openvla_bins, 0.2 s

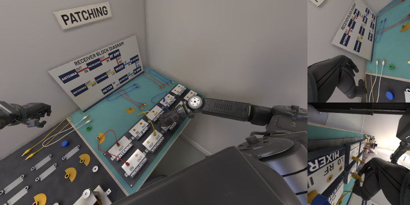R 30 91 600, -71 4 70, -50 67 -54, 1, tips 14 29 90, 16 47 91, 5 38 52, -9 36 47, -18 35 43. L -435 70 456, -17 63 75, 11 77 -62, 12, tips 14 -22 90, 14 -57 91, 5 -36 63, -8 -33 56, -18 -32 50. Base. Head -22 51. Camera 1453, 0 -63 -78

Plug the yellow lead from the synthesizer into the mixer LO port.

125 133 135 128 128 128 2 129 127 128 128 128 128 128 128 128 128 128 128 128 128 128 128 128 128 128 128 128 39 128 128 128 128 128 128 128 128 128 128 128 128 128 128 128 128 128 128 128 128
